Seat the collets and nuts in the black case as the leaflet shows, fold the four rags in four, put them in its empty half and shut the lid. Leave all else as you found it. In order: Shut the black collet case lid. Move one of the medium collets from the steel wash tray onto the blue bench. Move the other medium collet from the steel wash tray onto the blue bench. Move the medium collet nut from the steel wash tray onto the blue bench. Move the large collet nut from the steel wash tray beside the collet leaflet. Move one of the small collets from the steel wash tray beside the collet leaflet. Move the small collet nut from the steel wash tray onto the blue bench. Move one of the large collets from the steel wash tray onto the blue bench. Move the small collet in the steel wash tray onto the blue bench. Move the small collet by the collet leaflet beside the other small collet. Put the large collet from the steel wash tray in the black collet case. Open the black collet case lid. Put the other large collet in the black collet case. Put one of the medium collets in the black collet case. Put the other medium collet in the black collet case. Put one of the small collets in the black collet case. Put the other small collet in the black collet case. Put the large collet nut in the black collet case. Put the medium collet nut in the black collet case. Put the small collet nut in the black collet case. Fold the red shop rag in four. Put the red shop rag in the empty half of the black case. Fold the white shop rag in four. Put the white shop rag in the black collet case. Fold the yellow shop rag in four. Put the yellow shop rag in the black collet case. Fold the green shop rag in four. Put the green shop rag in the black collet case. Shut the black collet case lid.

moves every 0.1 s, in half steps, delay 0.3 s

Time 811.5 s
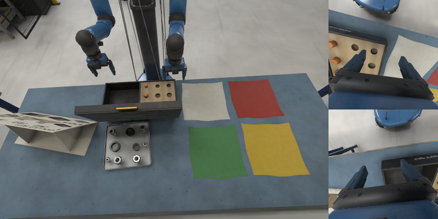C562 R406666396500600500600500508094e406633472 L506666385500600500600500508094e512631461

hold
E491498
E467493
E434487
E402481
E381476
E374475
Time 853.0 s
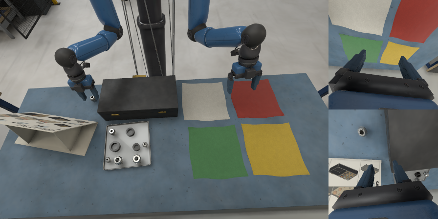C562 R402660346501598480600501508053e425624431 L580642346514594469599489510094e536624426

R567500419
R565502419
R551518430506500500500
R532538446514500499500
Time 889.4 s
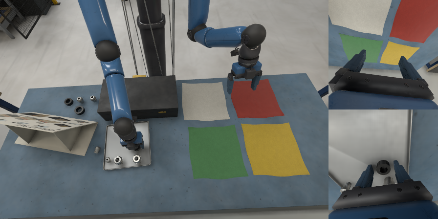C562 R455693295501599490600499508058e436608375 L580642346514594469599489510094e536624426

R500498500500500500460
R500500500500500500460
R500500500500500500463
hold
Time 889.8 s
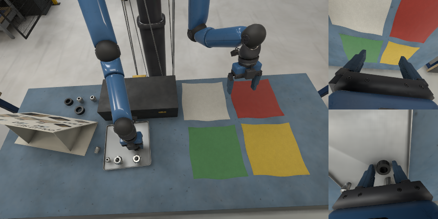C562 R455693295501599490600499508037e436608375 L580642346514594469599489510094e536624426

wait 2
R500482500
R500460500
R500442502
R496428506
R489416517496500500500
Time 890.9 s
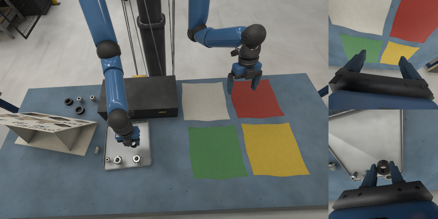C562 R454674298502599487600500508037e433614385 L580642346514594469599489510094e536624426

R428454557496500500500
R420476558
R412492558
R410498558
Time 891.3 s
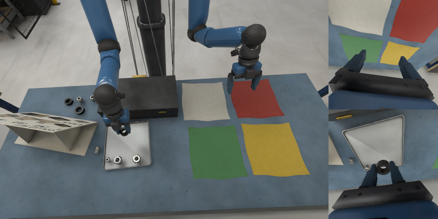C562 R443657308501598480600500508037e428620398 L580642346514594469599489510094e536624426

R410500558
R410500558
R410500558
R410500556
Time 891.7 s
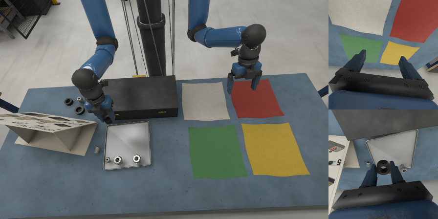C562 R424655321502598479600500508037e423623411 L580642346514594469599489510094e536624426

R408500556
R410502558
R410502558
R408500558
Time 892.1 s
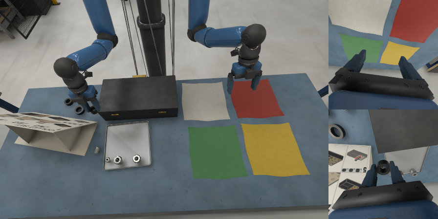C562 R404654334502598479600500508037e421624420 L580642346514594469599489510094e536624426

R408500558
R410500558
R410502558
R410508558
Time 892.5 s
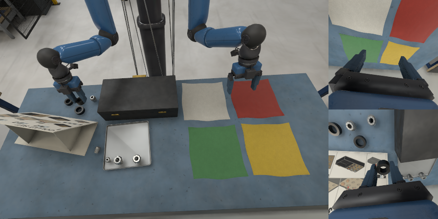C562 R384655347502598479600500508037e422625424 L580642346514594469599489510094e536624426

R414518560
R418530564504500502500
R424542567508500501500
R432554567512500501500
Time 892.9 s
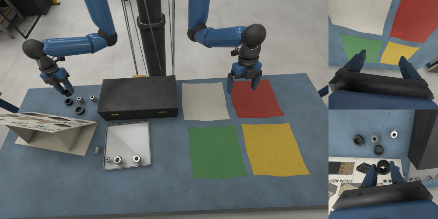C562 R362656362502598479600500508037e419624423 L580642346514594469599489510094e536624426

R440564562512502503500
R451574551510502503500
R465580540508500501500
R480578523
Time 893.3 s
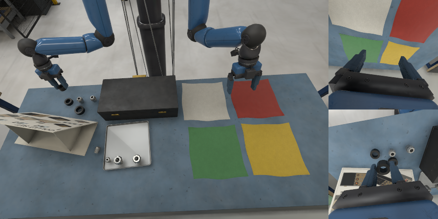C562 R349666374502599485600500508037e416624422 L580642346514594469599489510094e536624426

R491572509
R498562504
R500550502
R500536500
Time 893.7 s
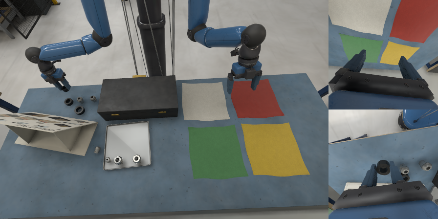C562 R342685382501599490600500508037e414624421 L580642346514594469599489510094e536624426

R500524500500500500520
R500512500
hold
hold
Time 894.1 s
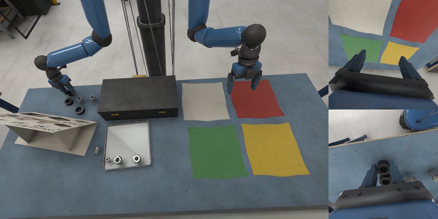C562 R342693382501599490600500508037e413624421 L580642346514594469599489510094e536624426

hold
hold
hold
hold
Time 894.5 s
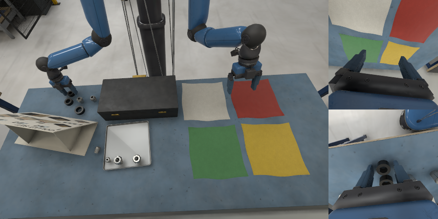C562 R342694382501599490600500508057e413624421 L580642346514594469599489510094e536624426

R500482500
R500462500
R502444500
R506432496
R520428477498500500500
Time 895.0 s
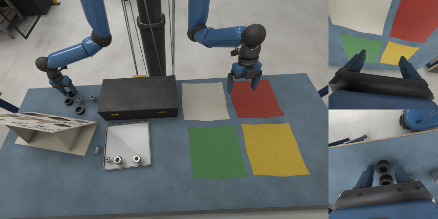C562 R342691382501599490600500508057e414624421 L580642346514594469599489510094e536624426

R535428456494500500500
R550438438492500499500
R557450428492500499500
R561458424492500499500
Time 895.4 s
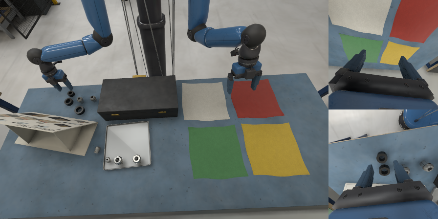C562 R345676378500599488600501508057e416624422 L580642346514594469599488510094e536624426

R563460426492498497500
R569466427492496497500
R573474427492494499500
R579484430494488496500
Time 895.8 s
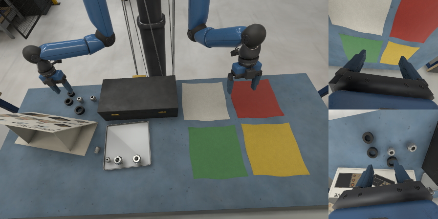C562 R358665362500598483600501508057e418624422 L580642346514594469599488510094e536624426

R584490434494484496500
R586496436494482496500
R588500438494482496500
R588500438494482498500
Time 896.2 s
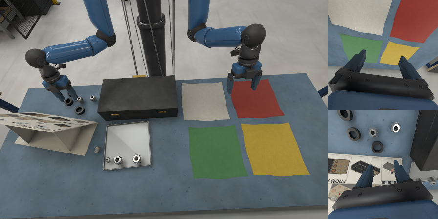C562 R374660347503598478599500515057e419624421 L580642346514594469599488510094e536624426

R586500438494482498500
R586500436494482496500
R588500438494482496500
R588500438494482498500
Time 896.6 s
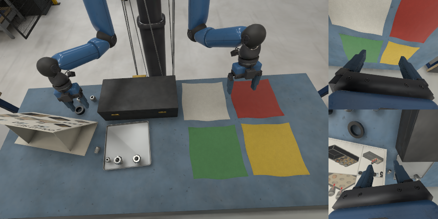C562 R393660333507597475596500528057e420624418 L580642346514594469599488510094e536624426

R588500438496482498500
R586500436496482496500
R584504434494480496500
R575512427494480498500
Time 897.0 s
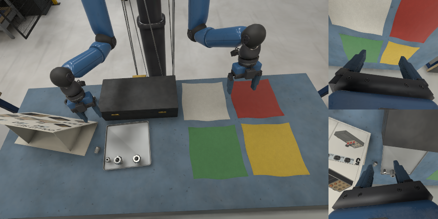C562 R413660319512595473591500541057e420623410 L580642346514594469599488510094e536624426

R563520420496480498500
R544530413498478498500
R528540408498478498500
R516546413498478498500
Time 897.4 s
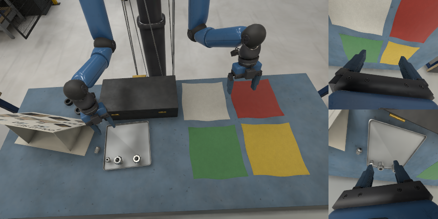C562 R430661304517594472584501554057e423620397 L580642346514594469599488510094e536624426

R507550423500480500500
R502556444500486500500
R502560468498494500500
R499556488
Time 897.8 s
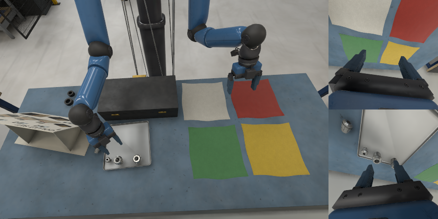C562 R436672283523594476573500568057e423610377 L580642346514594469599489510094e536624426

R498548498
R498538500
R498526500
R500512498
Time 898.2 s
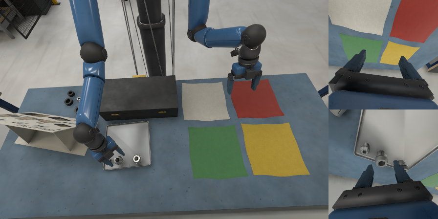C562 R436683278524594476571500570057e423604369 L580642346514594469599489510094e536624426

R500504500
hold
R500500502500500500460
R500500502500500500460
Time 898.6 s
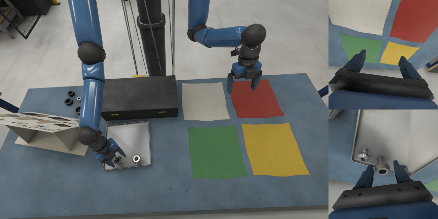C562 R436688278524594475571500570057e423603367 L580642346514594469599489510094e536624426

R500500500500500500460
hold
R500500500500500500460
R500500500500500500490
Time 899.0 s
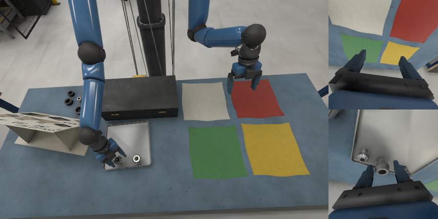C562 R436688278524594475571500570045e423603367 L580642346514594469599489510094e536624426

R500500500500500500490
R500500500500500500490
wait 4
R500482502
R500462502
R500442502
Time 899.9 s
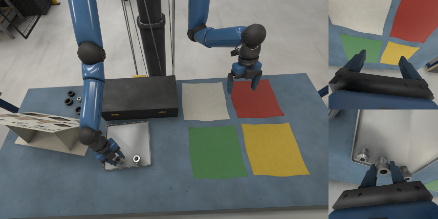C562 R436688278524594475571500570040e423603367 L580642346514594469599489510094e536624426

R499430510
R496426532500496500500
R496426556500492500500
R495432575500490498500
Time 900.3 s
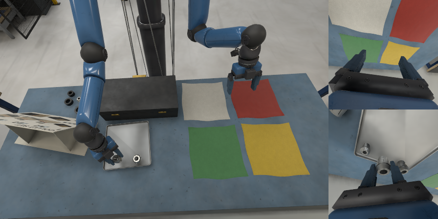C562 R436677279524594475571501570040e423608373 L580642346514594469599489510094e536624426

R492440583502490498500
R484448587502490500500
R472456588500490500500
R458470585500490500500
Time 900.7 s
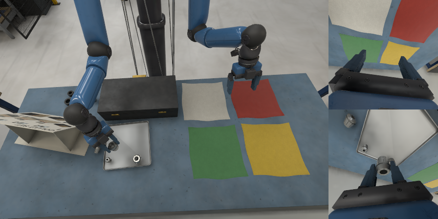C562 R435662294525594477567500575040e422616387 L580642346514594469599489510094e536624426

R446482584502490500500
R435492581502490498500
R429498577500492500500
R429500575500492500500
